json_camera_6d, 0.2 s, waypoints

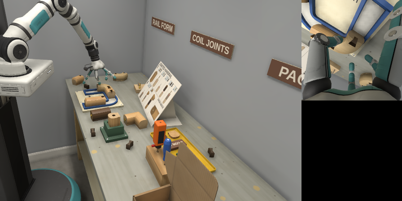R -357 -142 1655, 17 91 37, 2 -38 93, 80, tips 0 -48 146, 113 -37 129, 28 39 146, -28 39 146, -112 -36 129. Base. Camera 1520, 7 -89 -45
{"arm": {"position": [-0.357, -0.142, 1.655], "rotation": [-0.985, 0.152, 0.085, 0.022, -0.376, 0.926], "gripper": 0.080, "thumb": [0.000, -0.048, 0.146], "index": [0.113, -0.037, 0.129], "middle": [0.028, 0.039, 0.146], "ring": [-0.028, 0.039, 0.146], "little": [-0.112, -0.036, 0.129]}, "base": [0.000, 0.000, 0.000]}

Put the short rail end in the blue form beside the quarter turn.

{"arm": {"position": [-0.374, -0.167, 1.652], "rotation": [-0.960, 0.023, 0.278, 0.225, -0.523, 0.822], "gripper": 0.081, "thumb": [0.000, -0.048, 0.146], "index": [0.113, -0.037, 0.129], "middle": [0.028, 0.039, 0.146], "ring": [-0.029, 0.039, 0.146], "little": [-0.112, -0.037, 0.129]}, "base": [0.000, 0.000, 0.000]}
